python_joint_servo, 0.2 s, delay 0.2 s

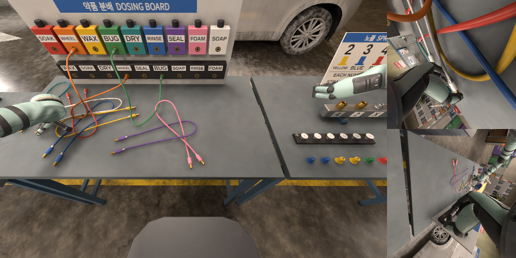R joints 22 71 20 116 127 -94 -65, 475 -347 1076, 80 -1 -60, -19 94 -27, 0, tips 15 31 90, 16 48 92, 5 37 63. L joints 62 78 -76 77 64 -86 54, 496 622 850, -44 69 -57, -90 -34 28, 26, tips 13 -18 104, 14 -58 95, 2 -55 108. Torso joints 217. Base. Head 0 45. Camera 154 0 1330, 59 0 -81, 0 -100 0
right.servo_j([0.388, 1.236, 0.347, 2.022, 2.214, -1.633, -1.134])
right.gripper.move(0.000)
right.move_thumb(0.015, 0.031, 0.090)
right.move_index(0.016, 0.048, 0.092)
right.move_middle(0.005, 0.037, 0.063)
left.servo_j([1.074, 1.366, -1.325, 1.345, 1.121, -1.494, 0.943])
left.gripper.move(0.026)
left.move_thumb(0.013, -0.018, 0.104)
left.move_index(0.014, -0.058, 0.095)
left.move_middle(0.002, -0.055, 0.108)
torso.move(0.217)
base.move(0.000, 0.000, 0.000)
head.move(0.000, 0.785)

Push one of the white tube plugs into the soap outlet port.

right.move_index(0.015, 0.048, 0.092)
left.servo_j([1.059, 1.426, -1.279, 1.382, 1.180, -1.365, 0.891])
left.move_middle(0.003, -0.054, 0.108)
